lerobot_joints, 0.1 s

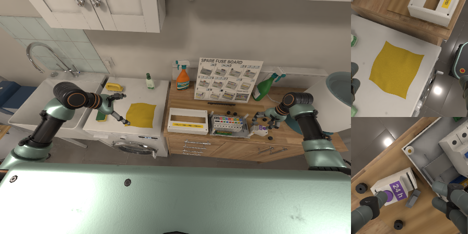R joints 6 48 87 48 -94 -54, 441 -510 122, 1 0 -100, 63 78 1, 58, tips 0 -38 145, 12 37 147, -12 37 146. L joints -3 52 131 62 -83 50, 437 269 257, 35 -32 -88, -92 -32 -25, 126, tips 0 75 145, 12 -74 147, -12 -74 147. Torso joints 926. Base. Camera 118 1 760, 49 1 -87, 3 -100 0
{"right_j1.pos": 6.2, "right_j2.pos": 47.9, "right_j3.pos": 86.9, "right_j4.pos": 47.8, "right_j5.pos": -93.7, "right_j6.pos": -53.5, "right_grip.pos": 46, "right_thumb_x.pos": 0.0, "right_thumb_y.pos": -37.6, "right_thumb_z.pos": 145.4, "right_index_x.pos": 11.5, "right_index_y.pos": 37.0, "right_index_z.pos": 146.5, "right_middle_x.pos": -11.5, "right_middle_y.pos": 37.3, "right_middle_z.pos": 146.3, "left_j1.pos": -3.2, "left_j2.pos": 51.5, "left_j3.pos": 130.6, "left_j4.pos": 61.6, "left_j5.pos": -83.1, "left_j6.pos": 49.6, "left_grip.pos": 100, "left_thumb_x.pos": 0.0, "left_thumb_y.pos": 75.1, "left_thumb_z.pos": 145.5, "left_index_x.pos": 11.5, "left_index_y.pos": -74.1, "left_index_z.pos": 146.5, "left_middle_x.pos": -11.5, "left_middle_y.pos": -74.1, "left_middle_z.pos": 146.5, "t1.pos": 926.0, "forward.pos": 0.0, "left.pos": 0.0, "turn_left.pos": 0.0}

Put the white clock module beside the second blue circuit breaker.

{"right_j1.pos": 5.3, "right_j2.pos": 51.3, "right_j3.pos": 83.8, "right_j4.pos": 51.2, "right_j5.pos": -91.1, "right_j6.pos": -73.0, "right_grip.pos": 46, "right_thumb_x.pos": 0.0, "right_thumb_y.pos": -37.8, "right_thumb_z.pos": 145.4, "right_index_x.pos": 11.5, "right_index_y.pos": 36.9, "right_index_z.pos": 146.5, "right_middle_x.pos": -11.5, "right_middle_y.pos": 36.9, "right_middle_z.pos": 146.3, "left_j1.pos": -3.1, "left_j2.pos": 51.5, "left_j3.pos": 130.6, "left_j4.pos": 61.6, "left_j5.pos": -83.2, "left_j6.pos": 49.6, "left_grip.pos": 100, "left_thumb_x.pos": 0.0, "left_thumb_y.pos": 75.2, "left_thumb_z.pos": 145.4, "left_index_x.pos": 11.5, "left_index_y.pos": -74.1, "left_index_z.pos": 146.5, "left_middle_x.pos": -11.5, "left_middle_y.pos": -74.1, "left_middle_z.pos": 146.5, "t1.pos": 925.9, "forward.pos": 0.0, "left.pos": 0.0, "turn_left.pos": 0.0}
